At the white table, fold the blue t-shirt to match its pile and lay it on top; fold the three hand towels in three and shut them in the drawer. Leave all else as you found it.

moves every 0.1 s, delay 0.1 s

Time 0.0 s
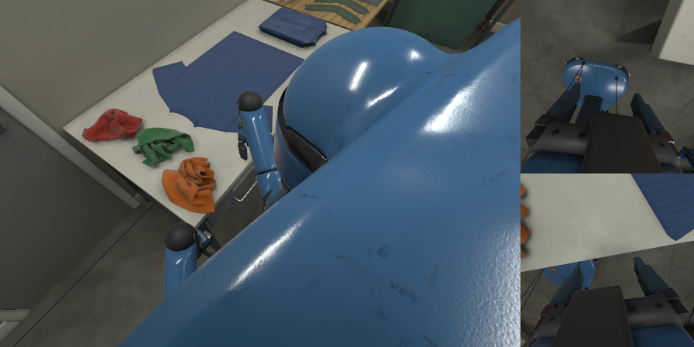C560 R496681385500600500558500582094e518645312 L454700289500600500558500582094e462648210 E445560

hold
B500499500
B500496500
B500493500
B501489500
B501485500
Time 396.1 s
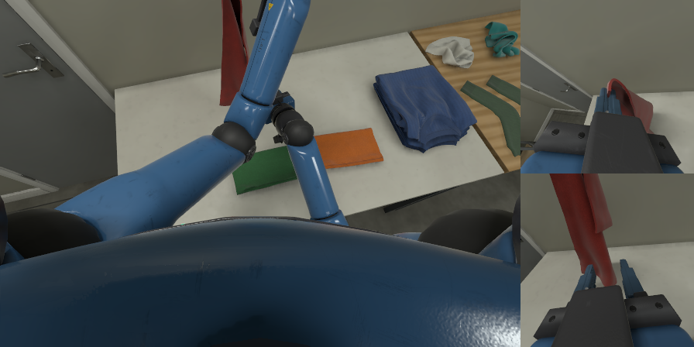C569 R505642380461531587591500541047e556647258 L484578405439539569573562530003e489609315 E500569

hold
hold
hold
hold
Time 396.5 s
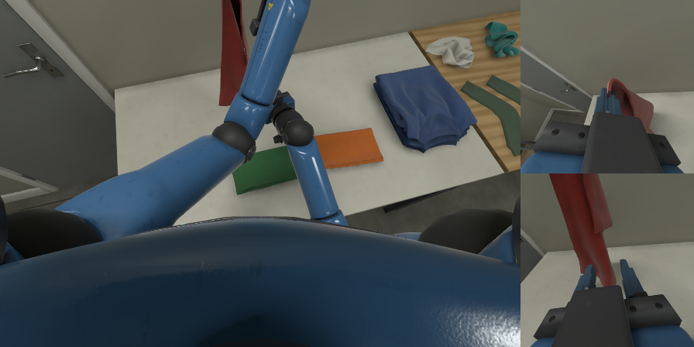C569 R505642380461531587591500541047e556647258 L484578405439539569573562530003e489609315 E500569

hold
hold
hold
hold
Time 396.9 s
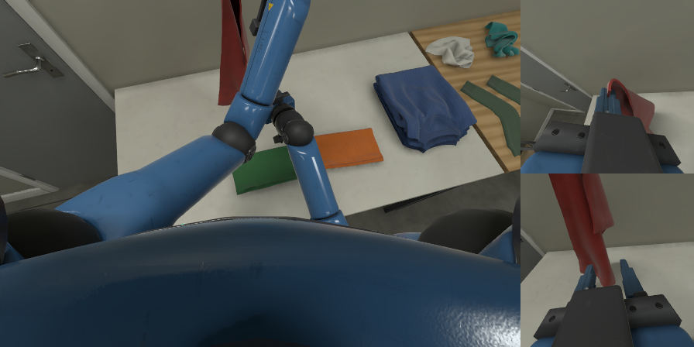C569 R505642380461531587591500541047e556647258 L484578405439539569573562530003e489609315 E500569

hold
hold
hold
hold
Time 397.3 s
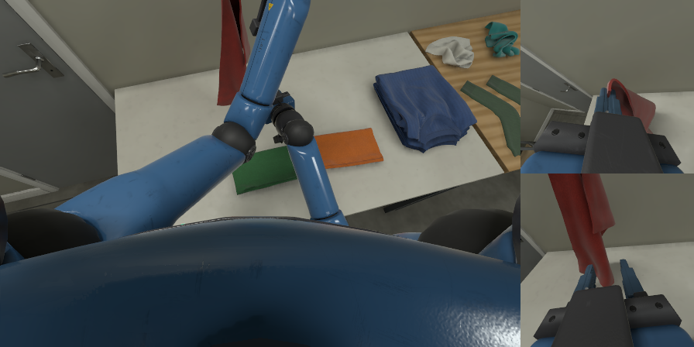C569 R505642380461531587591500541047e556647258 L484578405439539569573562530003e489609315 E500569

hold
hold
hold
hold
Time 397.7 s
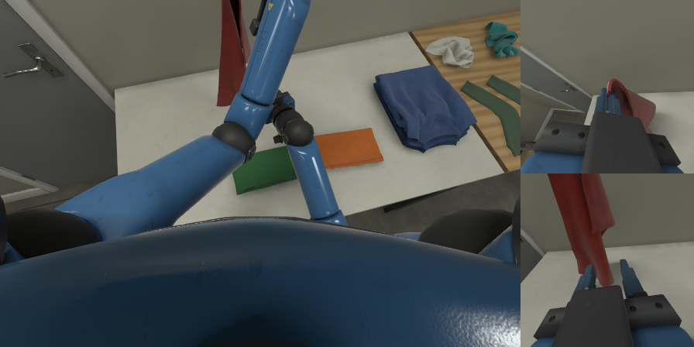C569 R505642380461531587591500541047e556647258 L484578405439539569573562530003e489609315 E500569

hold
hold
hold
hold
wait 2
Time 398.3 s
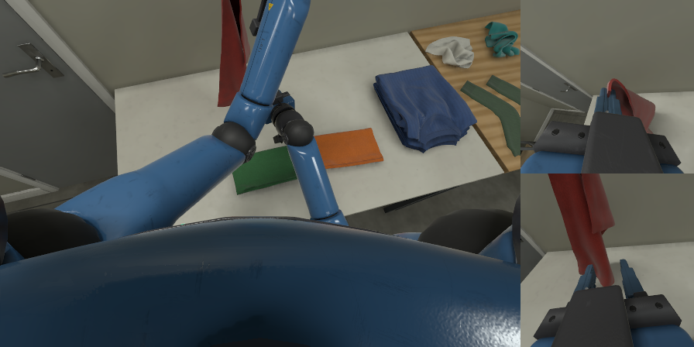C569 R505642380461531587591500541047e556647258 L484578405439539569573562530003e489609315 E500569

hold
hold
hold
hold
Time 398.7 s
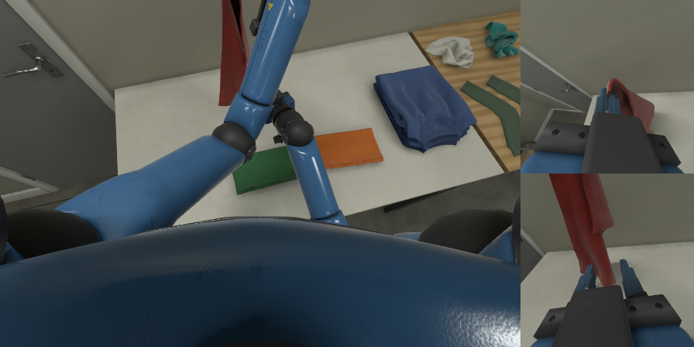C569 R505642380461531587591500541047e556647258 L484578405439539569573562530003e489609315 E500569

hold
hold
hold
hold
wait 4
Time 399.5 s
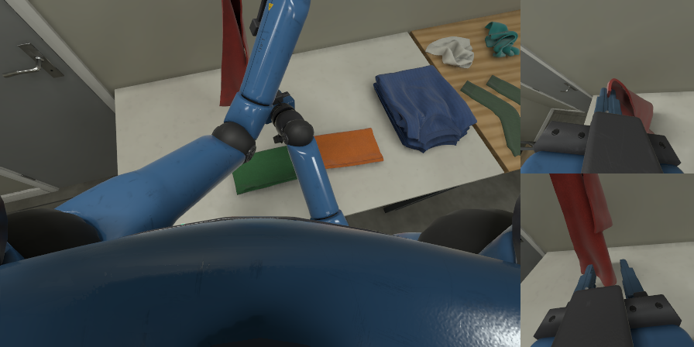C569 R505642380461531587591500541047e556647258 L484578405439539569573562530003e489609315 E500569

hold
hold
hold
hold
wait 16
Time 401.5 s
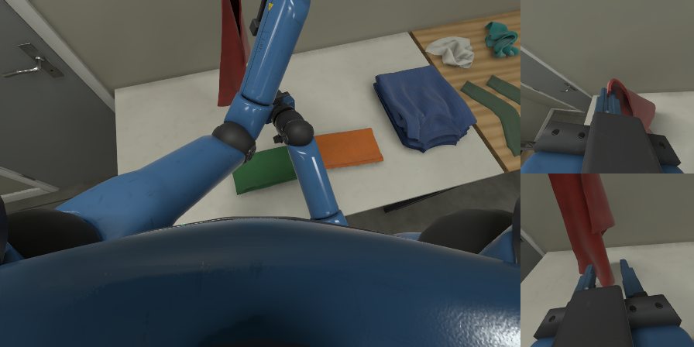C569 R505642380461531587591500541047e556647258 L484578405439539569573562530003e489609315 E500569

hold
hold
hold
hold
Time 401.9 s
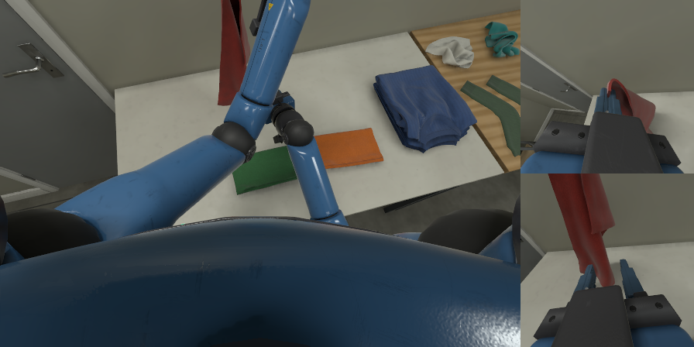C569 R505642380461531587591500541047e556647258 L484578405439539569573562530003e489609315 E500569

hold
R497498501502502501500
R494495503503504501500
R492493504504506501500
R490491505506507502496
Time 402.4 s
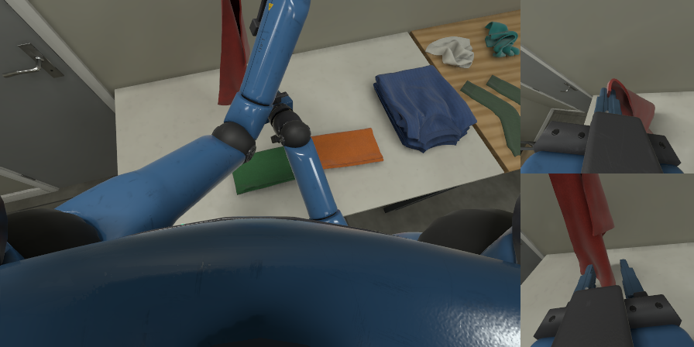C569 R503640381464528589593500537047e555647259 L484578405439539569573562530003e489609315 E500569

R489491506506507502500
R490491507505506502494
R491492507505506502500
R492492507505506501500
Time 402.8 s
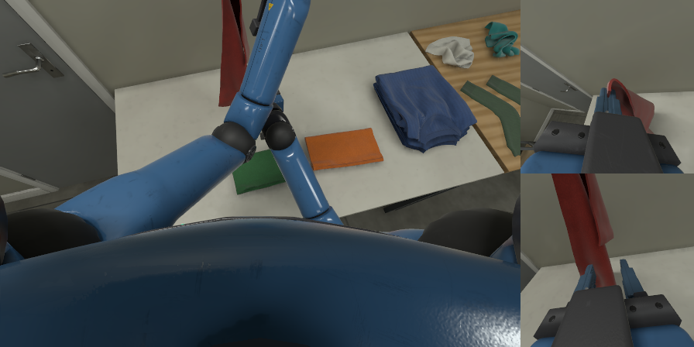C569 R498637384473520594596500528043e552646262 L484578405439539569573562530003e489609315 E500569

R493493508505506501500
R493494508504506501496
R494495509503505501500
R496496510503504501500
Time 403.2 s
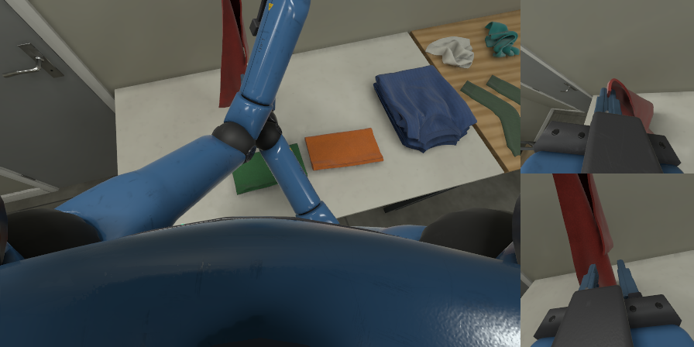C569 R495634387481513597598500519037e549646266 L484578405439539569573562530003e489609315 E500569

R497496510502504501500
R498497510502504500500
R498497511502503500500
R498497511501503500497
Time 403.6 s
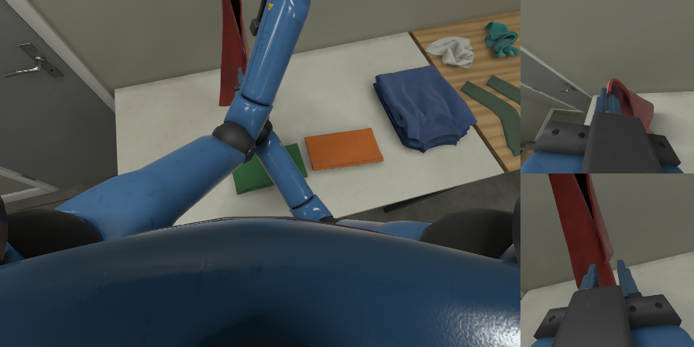C569 R494632392487509599599500513037e545644270 L484578405439539569573562530003e489609315 E500569

R498498512501503500500
R498499512501503500496
R499498512501503500500
R499499510
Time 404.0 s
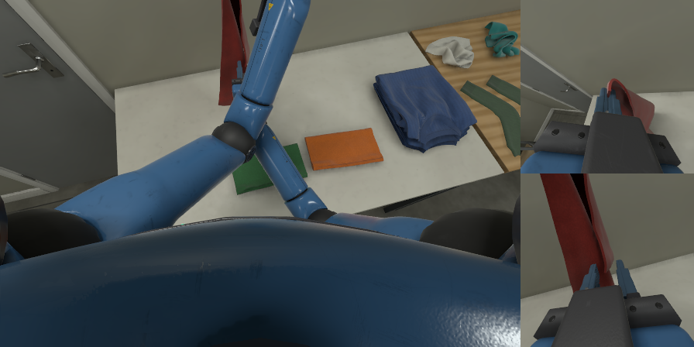C569 R493632398491507599600500509033e542643275 L484578405439539569573562530003e489609315 E500569

R499500508500501500500
R499499505
R500499502
hold
